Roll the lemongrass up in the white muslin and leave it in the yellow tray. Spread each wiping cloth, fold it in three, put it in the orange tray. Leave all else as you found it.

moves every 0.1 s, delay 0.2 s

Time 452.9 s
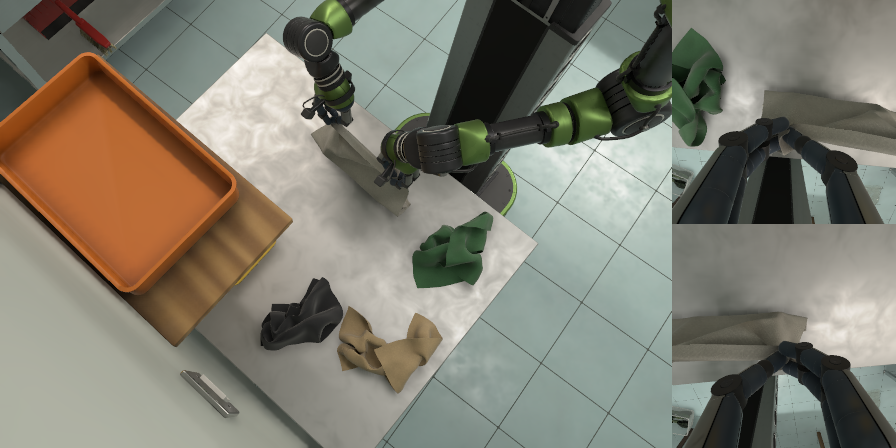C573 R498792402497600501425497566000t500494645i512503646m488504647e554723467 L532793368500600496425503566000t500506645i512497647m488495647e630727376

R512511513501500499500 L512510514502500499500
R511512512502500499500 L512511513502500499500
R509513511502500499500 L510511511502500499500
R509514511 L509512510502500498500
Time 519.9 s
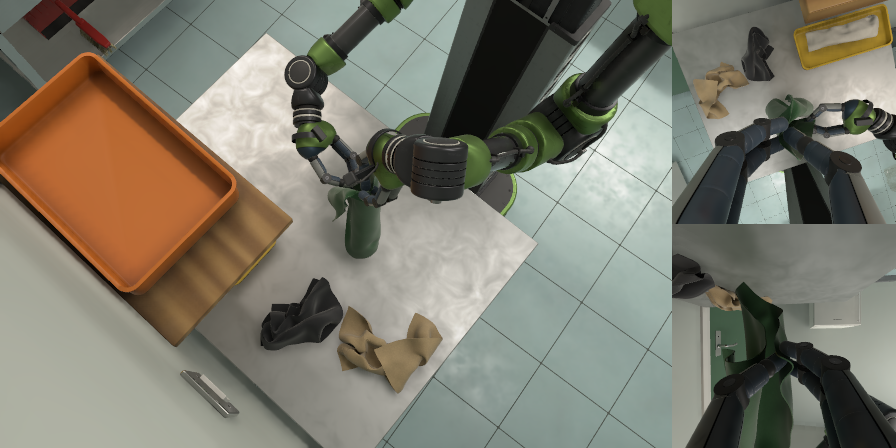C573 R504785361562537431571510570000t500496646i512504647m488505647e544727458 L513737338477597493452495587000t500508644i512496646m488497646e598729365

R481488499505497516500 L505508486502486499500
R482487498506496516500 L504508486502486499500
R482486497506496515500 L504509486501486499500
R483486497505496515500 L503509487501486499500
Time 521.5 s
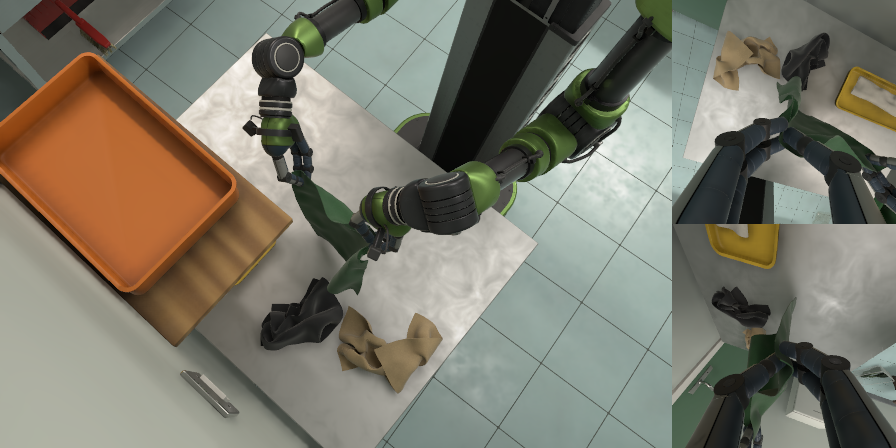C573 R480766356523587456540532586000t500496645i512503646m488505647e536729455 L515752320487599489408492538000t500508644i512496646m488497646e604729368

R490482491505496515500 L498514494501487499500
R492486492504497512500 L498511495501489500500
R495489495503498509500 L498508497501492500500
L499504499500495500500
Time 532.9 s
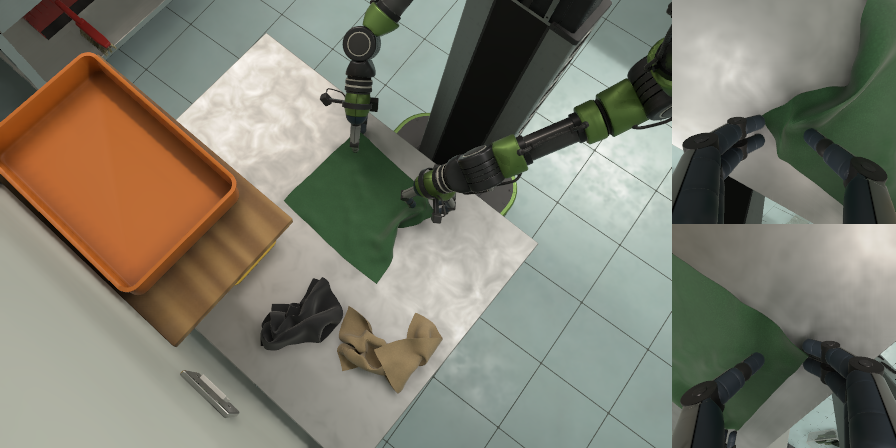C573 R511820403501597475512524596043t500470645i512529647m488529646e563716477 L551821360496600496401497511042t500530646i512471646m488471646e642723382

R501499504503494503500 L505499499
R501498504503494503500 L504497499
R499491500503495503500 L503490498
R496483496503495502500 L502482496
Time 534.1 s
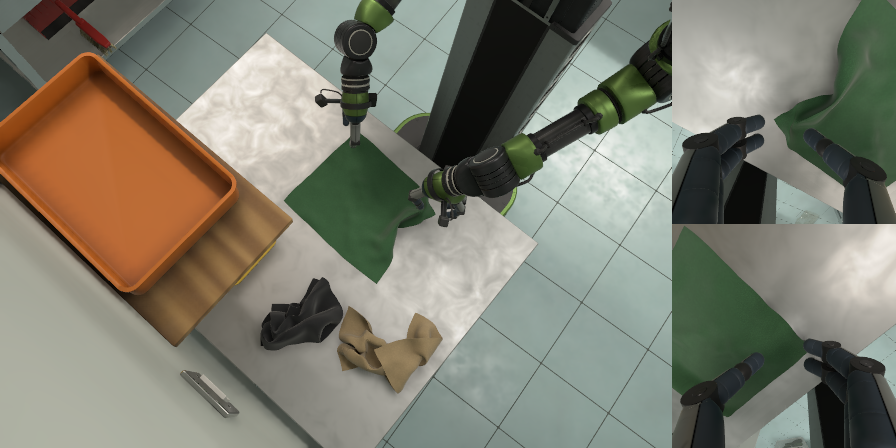C573 R507807400496599487492513599043t500470645i512529647m488529646e559716482 L553806353496600496403497524042t500530646i512471646m488471646e641722392

R490488488502495502500 L500492492
R491489488503495502500
R492492490503495502500
R494495492503496502500
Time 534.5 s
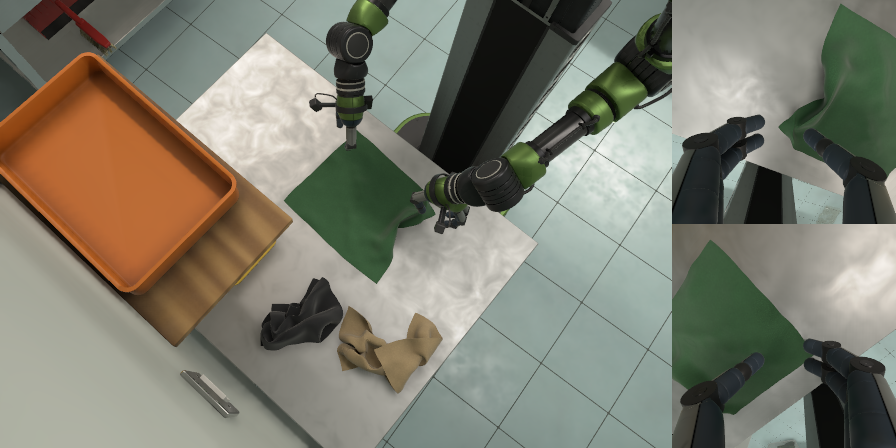C573 R504803396495599489486510599043t500470645i512529647m488529646e556718481 L553801348496600496407497536042t500530646i512471646m488471646e638723394

R497498496502497501500
hold
hold
hold
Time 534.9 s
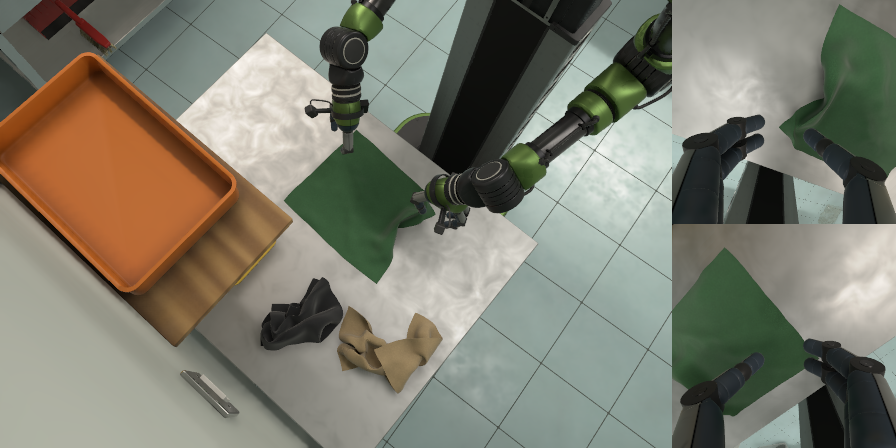C573 R502801394493599492482506598043t500470645i512529647m488529646e553719479 L553801348496600496407498536042t500530646i512471646m488471646e638723394

R499500499500497500500t500501500i500499500 L498503503501501501500
R497500497500493501500t500507499i500494499m500495499 L495506507502501503500
R495500494500488501500t500503500i500497500m500497500 L491511512503501506500
R493501492501484501500t500506499i500495499m500495499 L488514517505501509500
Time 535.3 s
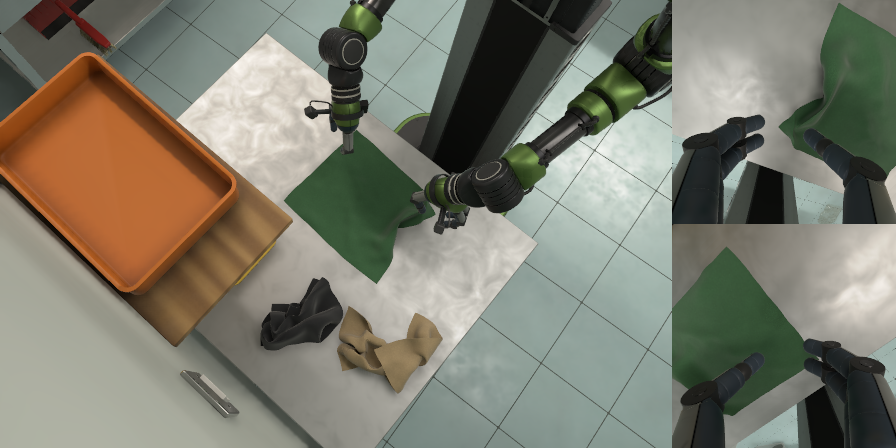C573 R502801393493599492478506597040t500471645i512528646m488528646e553719478 L552802349495600497407496537042t500530646i512471646m488471646e638723393

R492501491501481502500t500514496i500489498m500489498 L487517520506502512500
R492501490501480502500t500503500i500498500m500498500 L488518520508502513500
R493501491501480502500t500496501i500503501m500502501 L490520518509502514500
R492501491502480502500 L493520514509502515500
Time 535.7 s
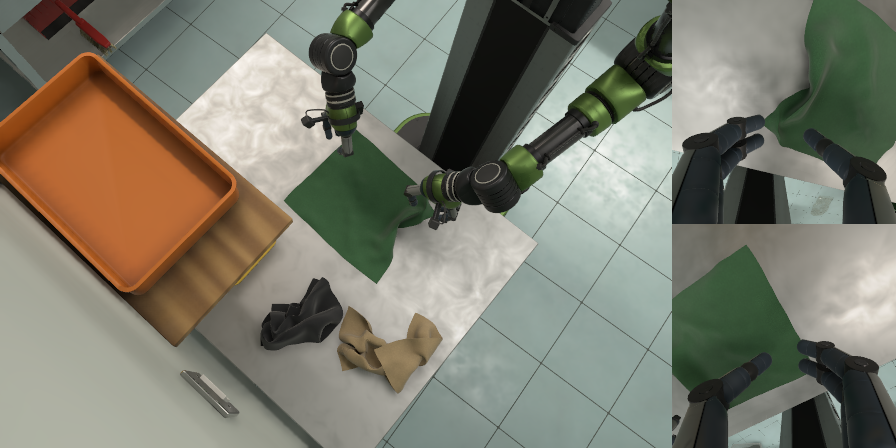C573 R499802390492599492458505591021t500482643i512520645m488520645e551722473 L548808356483598504409482538042t500530646i512471646m488471646e638723393

R492501491502480502500t500495501i500503501 L496517510506501512500
R492501491502480502500t500498501 L499514505504500508500
R493501491501480501500 L501513503
R493501491501480501500 L502513502
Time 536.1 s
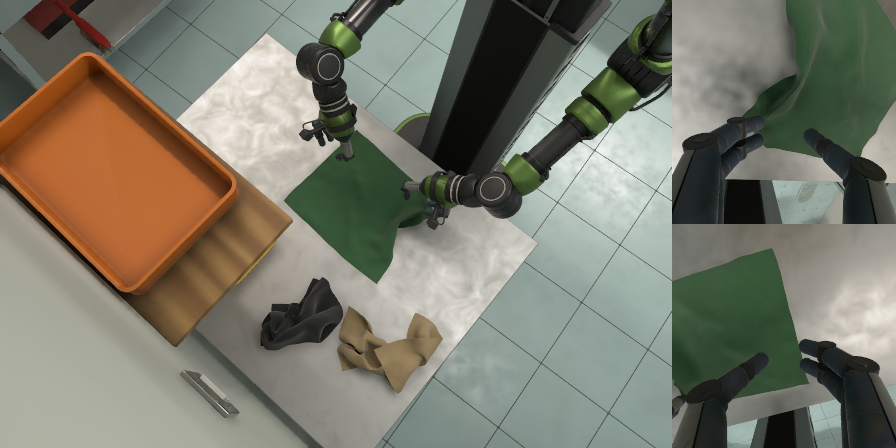C573 R496802387492599492438501578034t500474645i512525647m488524646e546725467 L545814360469594513413467537042t500530646i512471646m488471646e635723394

R493501492501480501500 L502513501
R493501491501480502500 L502511501
R493501491502480502500 L502509500
R493501492502480502500 L502507500
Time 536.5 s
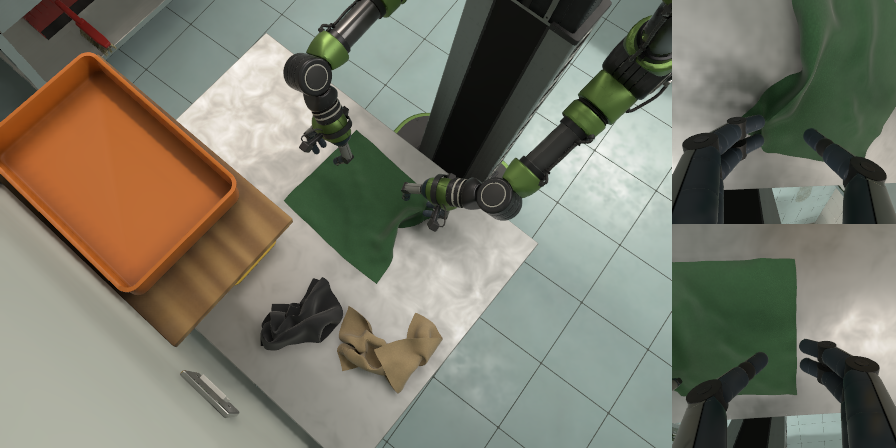C573 R494802384492599491421499561034t500474646i512525647m488524646e541727461 L546818360468594514414465537042t500530646i512471646m488471646e633724393

R493501492502481502500 L503504500
R493501492501481502500 L505501501
R493501492501480502500 L507500502
R493501492501480501500 L510500503
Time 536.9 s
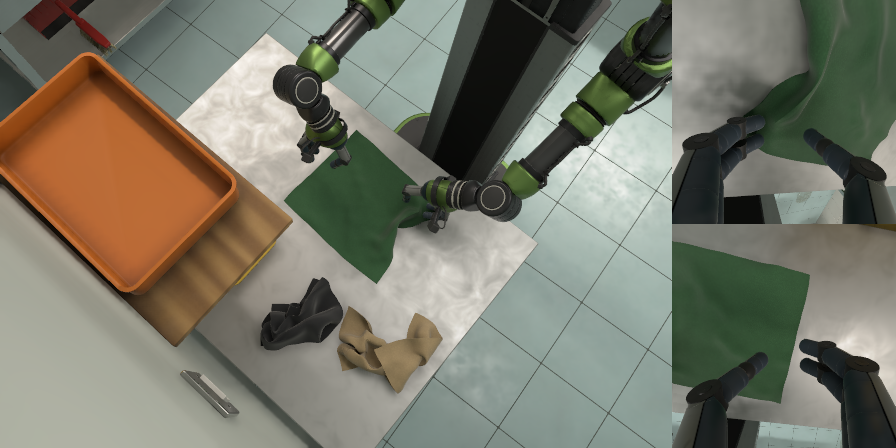C573 R491803381492599491409496540034t500474646i512525647m488524646e536729456 L547820360468594514414465537042t500530646i512471646m488471646e632724393

R494501493502480501500 L511500503
R494501493502480501500 L511500503
R494501492502480502500 L511500502m500500501
R494502492502480502500 L512500502
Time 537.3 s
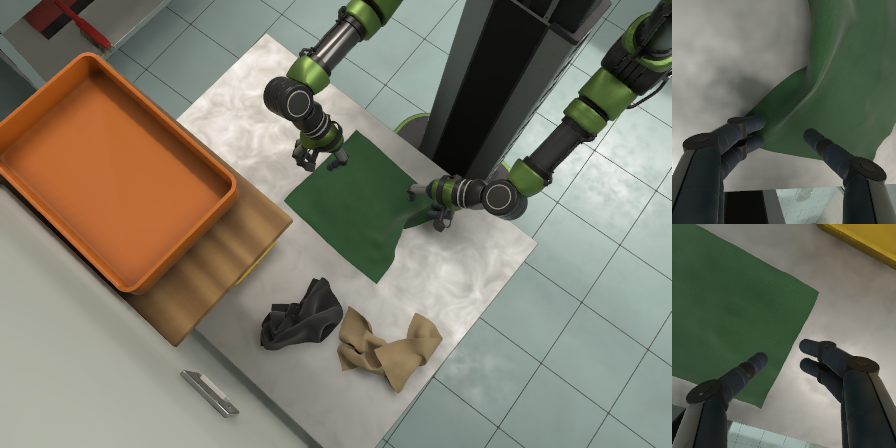C573 R489804378492599491402494517034t500474646i512525647m488524646e531729450 L550820361468594514414465537042t500530646i512471646m488471646e633723396

R493502492502481502500 L512500503
R493502493502481501500 L511500503m500499500
R494502493502480501500 L509500503
R494501493502480501500 L507499502m500498500
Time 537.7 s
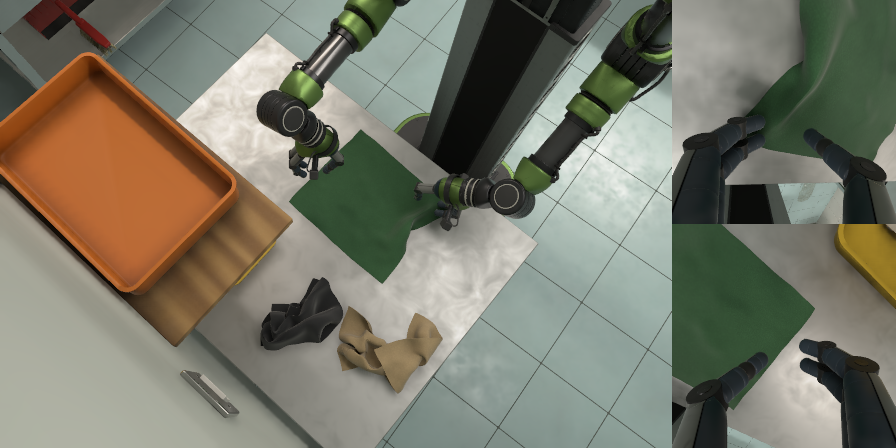C573 R486804375493599491401492493034t500474646i512525647m488524646e526730445 L554820361468594513414465537041t500530646i512471646m488472647e633722399

R494502493502480502500 L505497501
R494502493502480502500 L503493499
R494502493502480502500 L501488498
R494502493502481501500 L500483498499501499500
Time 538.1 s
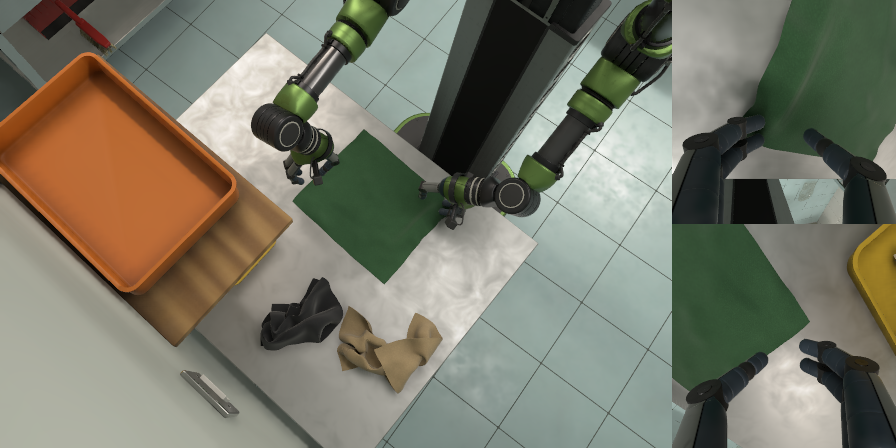C573 R484805373493599491405491469034t500474646i512525647m488524646e522729440 L556819362468594514414465537042t500530646i512471646m488471647e633722401

R495501493501481501500 L498481497498506497500
R495501493501480502500 L496480497496512495500
R495502493502480502500 L492480494495517493500
R494502493502480502500 L489481492495519492500
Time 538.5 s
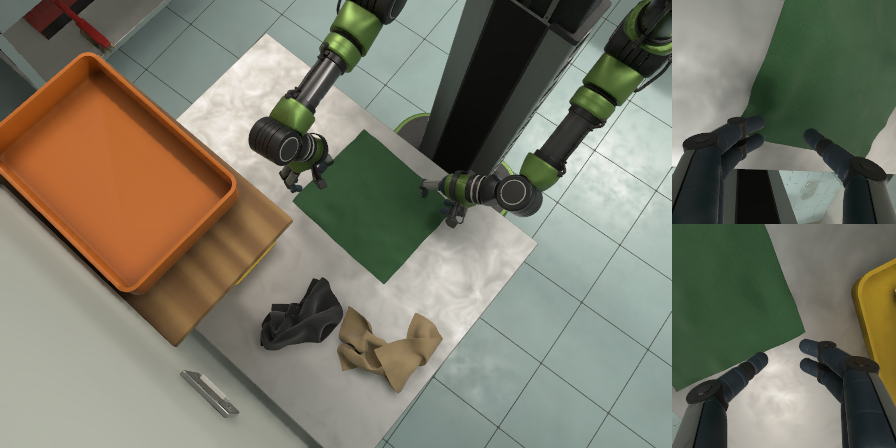C573 R482806370493599491415490448034t500474646i512525647m488524646e519729435 L555813360472595513415469543042t500530646i512471646m488471647e634721402

R494502493502480502500 L486481489494520491500
R495502494502481501500 L484482488495519491500
R496502496501484501500 L485484490495516493500
R497501497501489501500 L489488492497512495500
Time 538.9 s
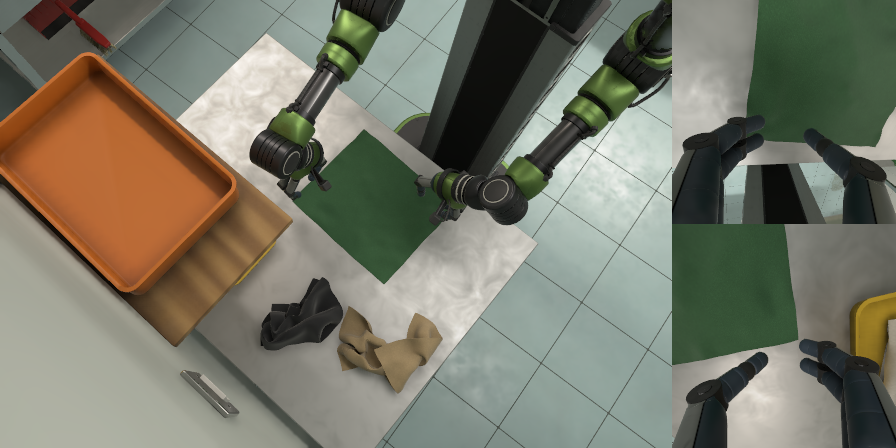C573 R480807368493599492430490429034t500474646i512525647m488524646e516728430 L551807357484598512425481563042t500530646i512471646m488471647e633724394

R499500499500494501500 L494493496498507497500
R500499500500497501500
hold
hold
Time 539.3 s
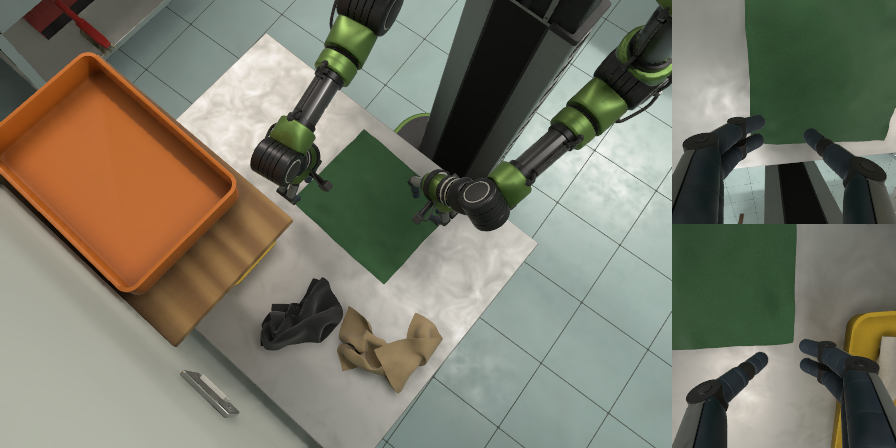C573 R479807367493599492438490422034t500474646i512525647m488524646e516728429 L548804355490599510431486571042t500530646i512471646m488471647e630726389

hold
hold
Rt500501500i500499500 L498500498499504500500t500496500i500504500m500504500
Rm500499500 L496500494498508500500t500495500m500505500
L493500490497513500500t500499500i500500501m500501500
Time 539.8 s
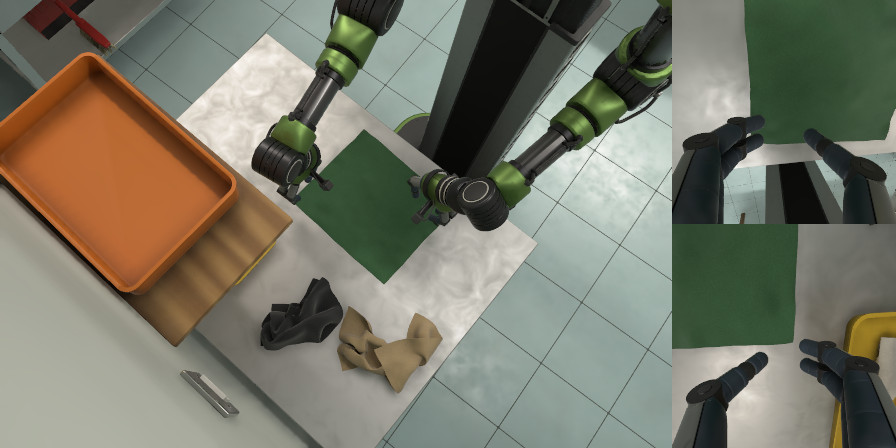C573 R479807367493599492438489422034t500474646i512525647m488524646e516728428 L548804355490599510432486572042t500530646i512471646m488471647e629726389

L491500487496517499500t500493498i500505499m500505499
L490500485495520499500t500499500i500502500m500502500
L489500484495521499500t500494499i500505499m500505499
L489501484495521499500t500501501i500500501m500500501
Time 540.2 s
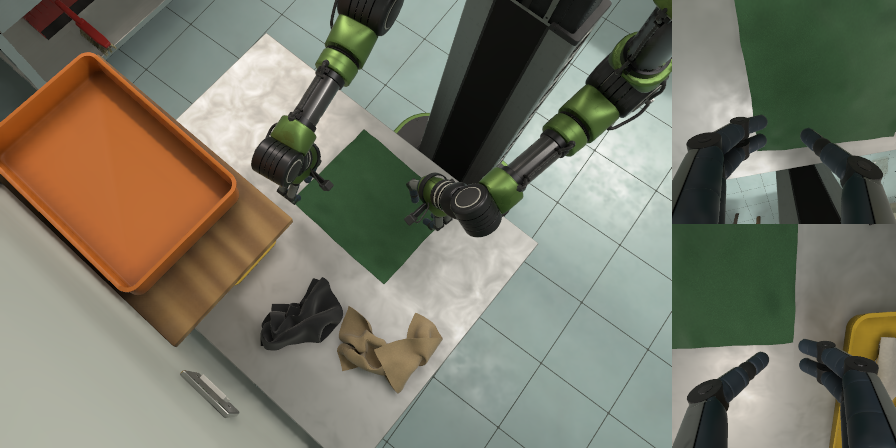C573 R479807367493599492438489422032t500475646i512524647m488524646e516728428 L546804351492599508444489582032t500524645i512475646m488475646e624728384

L489502484494521499500m500499500
L490502485494521499500
L490502485494521499500
L490502485495521499500t500501500
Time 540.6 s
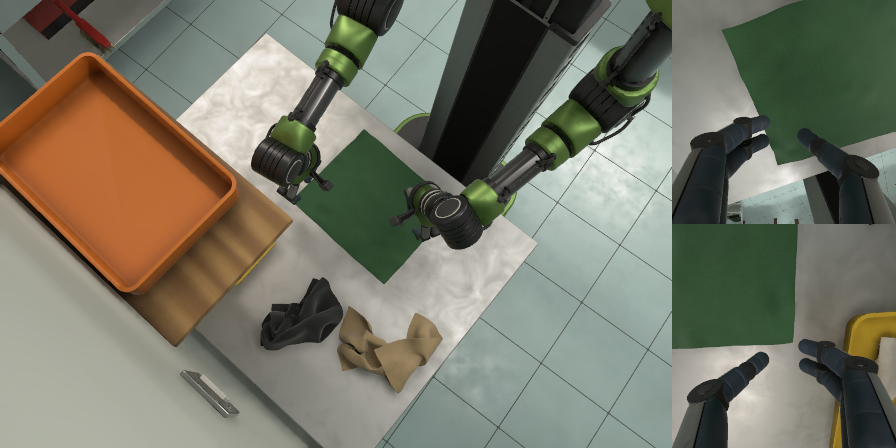C573 R479807367493599492438489422032t500475646i512524647m488524646e516728429 L541805345494600503466496594031t500524645i512476647m488476646e616729378

L490502486495521499500
L490502486495521499500
L490503486495521499500
L490504485496521499500
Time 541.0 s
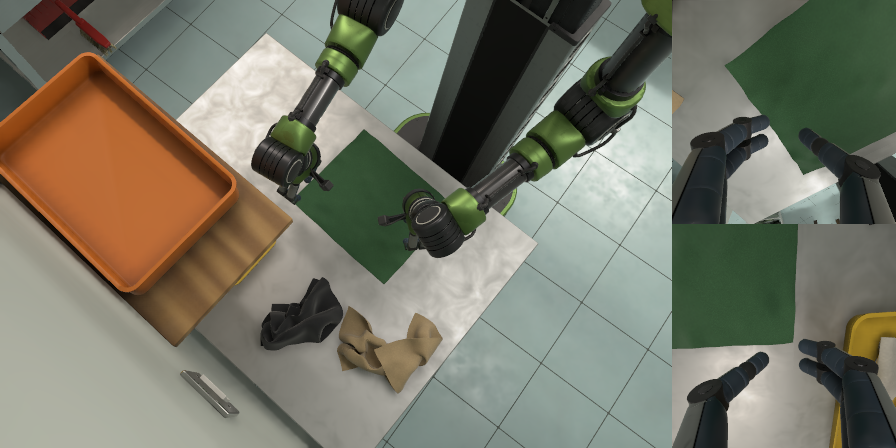C573 R479807367493599492438489422032t500475646i512524647m488524646e516728429 L538806340495600498491502600032t500525646i512476647m488476646e609730372

L490504485498521499500
L489505484498521499500
L489506484498521499500
L489507484498521499500
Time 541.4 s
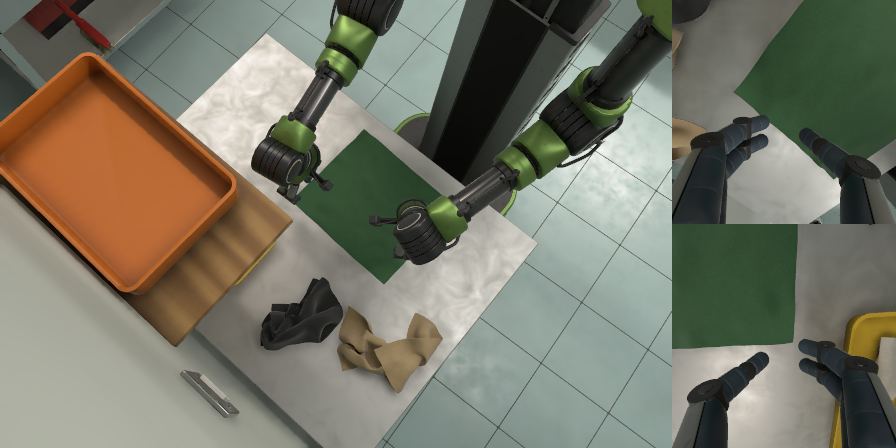C573 R479807367493599492438489422032t500475646i512524647m488524646e516728429 L534807334495600495517506598032t500525646i512476647m488476646e602729367

R501500501 L490508485498522499500
R503504501500502500500 L491509486498522499500
R506510500500503499500 L492509487498522499500
R508517500500506499500 L493510489498521499500
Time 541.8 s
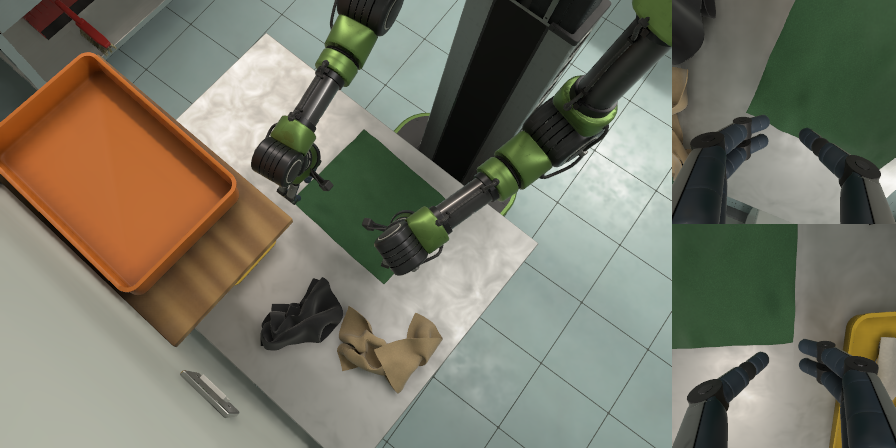C573 R479807367493599492438489422032t500475646i512524647m488524646e516728429 L530810328494600494542508591032t500525646i512476647m488476646e594728362

R509522499500508499500 L494510491499520499500
R507521500501507499500 L496511494500516499500
R504517500501504499500 L497512496500512498500
R502514500501501498500 L498513498501506498500
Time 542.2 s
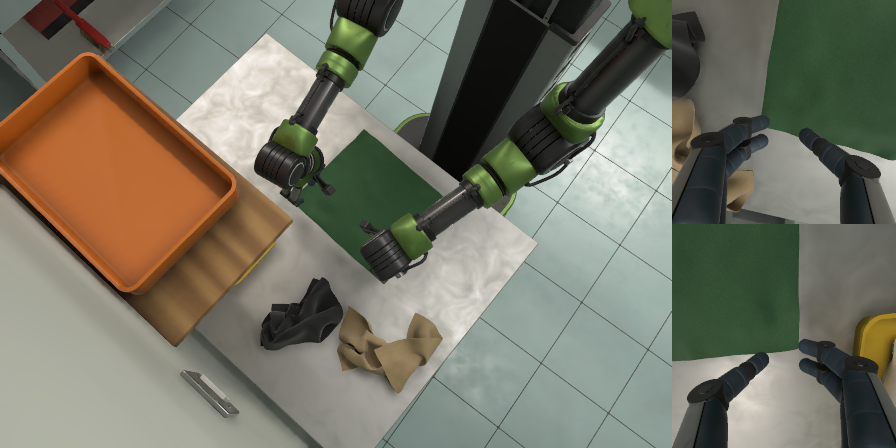C573 R481814366494600493433490427032t500475646i512524647m488524646e515727427 L527814324494600494563509577032t500525646i512476647m488476646e587726358

R501513500502500498500 L498514499502503498500
R500513500502500498500 L499514499503501498500
R500512500503500498500 L500513499502500498500
R499510499502500498500 L500510499502500498500
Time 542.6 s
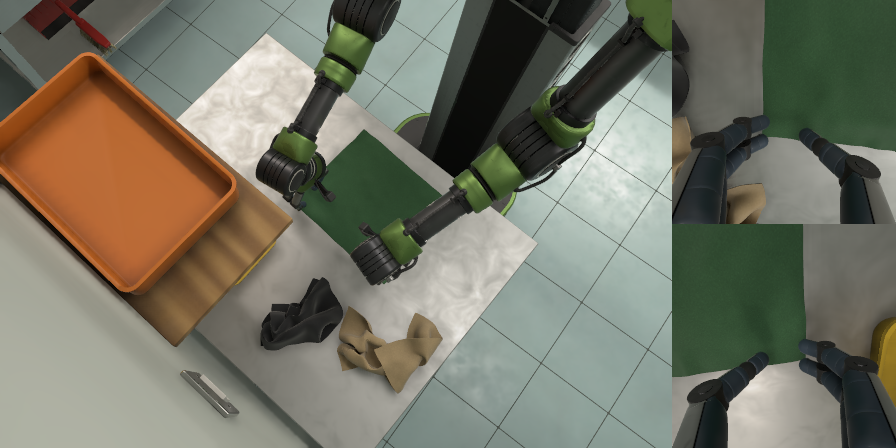C573 R482819366496600495431493428032t500475646i512524647m488524646e513726423 L527819324496600496569506572032t500525646i512476647m488476646e582724355

R499506499502500498500 L500507500
hold
R500502501
L501501501i500500499
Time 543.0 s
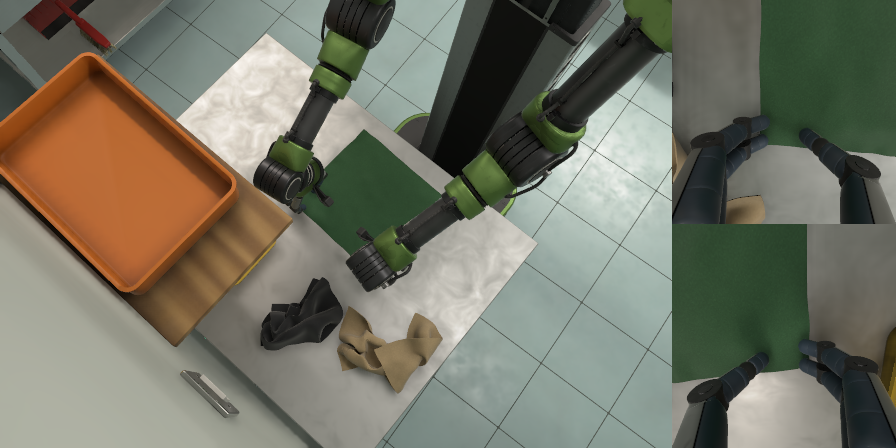C573 R481822366498600498431497428032t500475645i512524647m488524646e510724419 L526822323498600498569503572032t500525645i512476647m488476646e578722352

hold
hold
R501502501500500500500t500504500i500495500m500496500 L502501502t500496500i500504500m500504500
R502502502501500500500 L503502503
R503502503t500504500i500495500m500496500 L503502503t500496500m500504500
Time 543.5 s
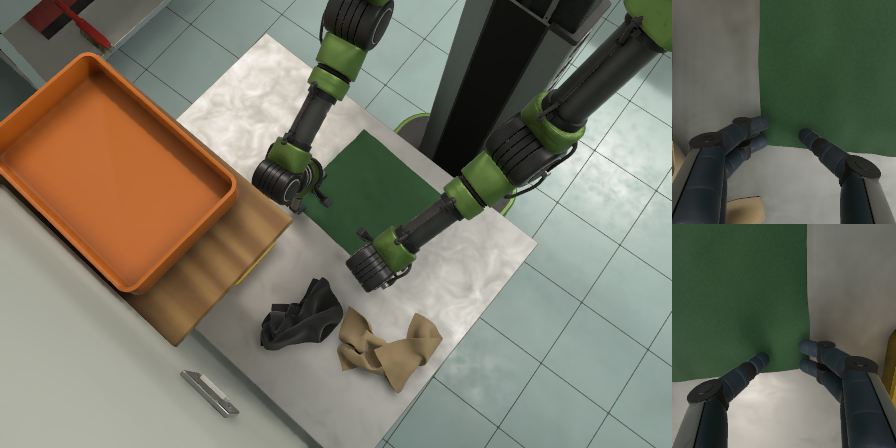C573 R482822366499600498431498428032t500475645i512524647m488524646e510724418 L526822323498600498569502572031t500525645i512476646m488476646e578722352

R503502504t500504501i500495500m500496501 L503502503t500496500i500504500m500504500
R503502504500500500500t500504500i500495500m500496500 L503501503t500496500i500504500m500504500
R503502504t500504500i500495500m500495500 L503501503i500504500m500504500
R503502504t500504500i500495500m500495500 L503501504t500497500i500504500m500504500
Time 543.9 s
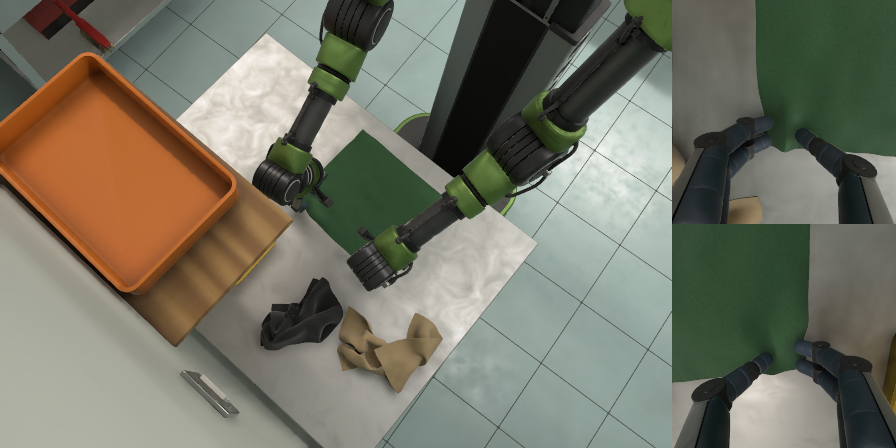C573 R482822367499600499431499428021t500481645i512518647m488519647e510724419 L527822324498600498569502572022t500520645i512481646m488481646e579722353

R504501504i500495500m500495500 L504501504t500497501i500504501m500504501
R504501505t500504501i500495500m500495500 L504501504t500497501i500504501m500504501
R504502505t500504501i500495500m500495500 L504501504t500497500i500504500m500504500
R504502505t500504500i500495500m500495500 L504502504t500496500i500505500m500505500
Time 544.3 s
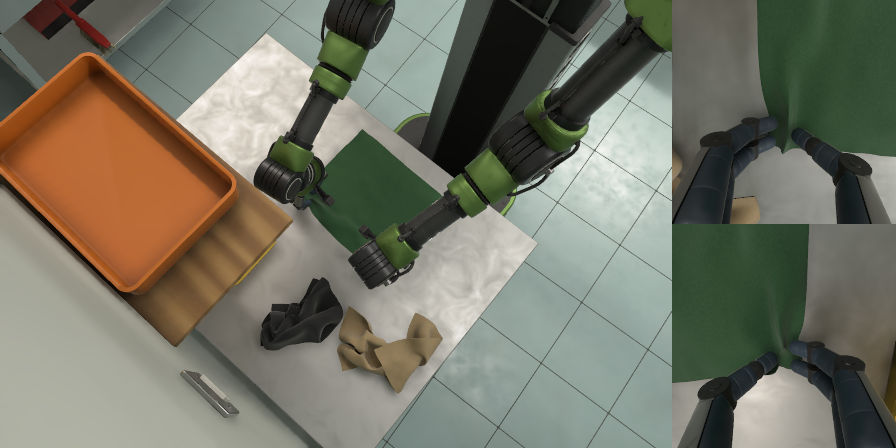C573 R483822367499600499431499428010t500485645i512513647m488513646e511725420 L528822325498600498569503572013t500516645i512486646m488485647e580723354

R503502504t500504500i500495500m500495500 L504502504t500496500i500505500m500505500
Rt500504500i500495500m500495500 Lt500496500i500504500m500505500
Ri500495500m500495500 Lt500496500i500504500m500505500
R502502502t500500501i500494500m500495500 Lt500496500i500504500m500504500
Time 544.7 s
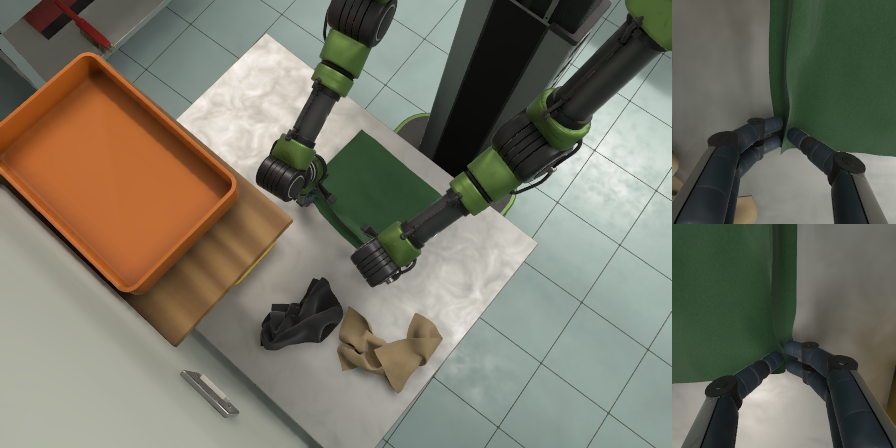C573 R484822368499600499431499428000t500491645i512508647m488508647e512725421 L529822326498600498569503572002t500511645i512491646m488491646e581724355

Ri500499499m500494499 Lt500496500i500504500m500505500
Rt500506498i500494498m500495498 L502502502t500501500i500505500m500505500
Rt500516492i500487494m500488494 Lt500500499i500506500m500506500
Rt500524487i500480490m500481490 Lt500497499i500502499m500502499
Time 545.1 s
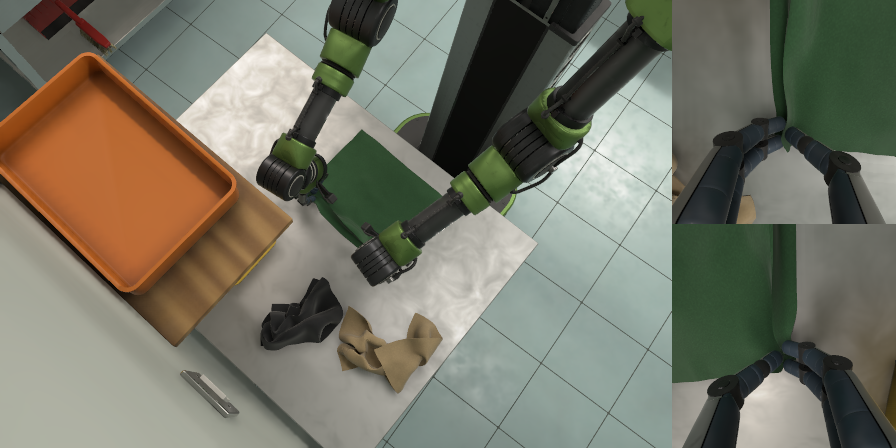C573 R484822368499600499431499428000t500490646i512507648m488505648e512725421 L529822326498600498569503572000t500510646i512493647m488494647e581724355

Rt500526485i500478489m500479489 Lt500487495i500507496m500508496
R501502502 Lt500478489i500514492m500514492
Ri500479489m500480489 Lt500473485i500520489m500519489
Li500519490
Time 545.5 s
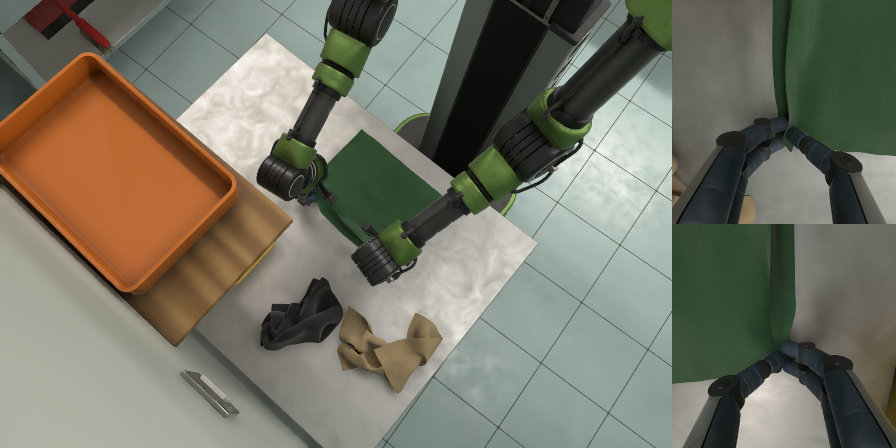C573 R484822368499600499431499428000t500493645i512505647m488505647e512726421 L529822326498600498569503572000t500510646i512495647m488496647e582724355

Lt500475486
R501501502 L501501501
R502499503499500501500 L502499502
R503497504498500502500 L503497503498500501500
R504494505497500503500t500520488i500485491 L504493504497500503500
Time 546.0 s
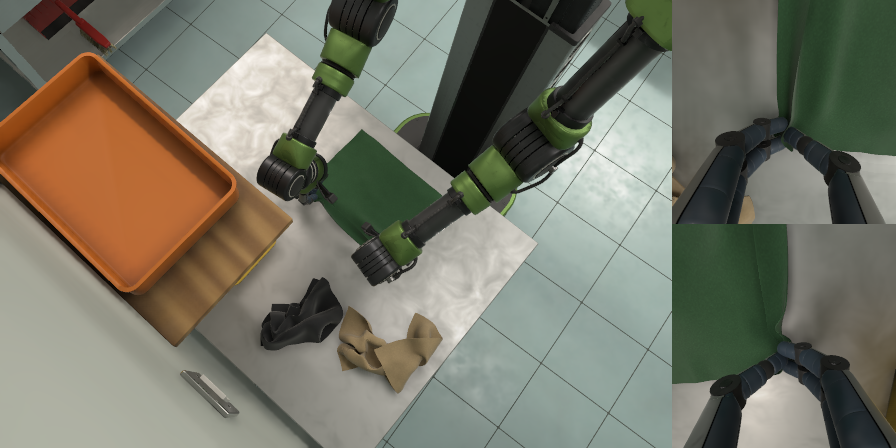C573 R484822368499600499431499428000t500495644i512502646m488504647e512726422 L529822326498600498569503572000t500508645i512495646m488497646e582724355

R505491505496500504500 L505491505497500503500
R505491505 L505491504497499503500
R503494504497500503500 L504494503
R501497502 L502497502
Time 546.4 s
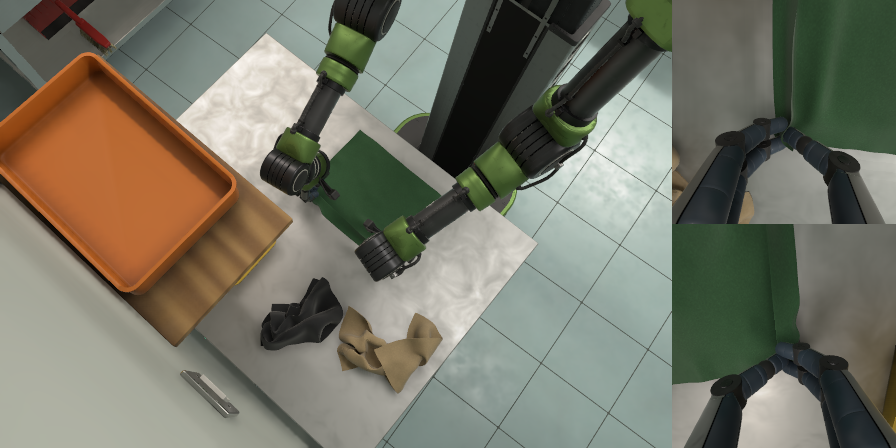C573 R485820370496600495431494428000t500496643i512500645m488504647e516728428 L530820327495600495569506572000t500508645i512495646m488497646e587726359

hold
hold
hold
hold
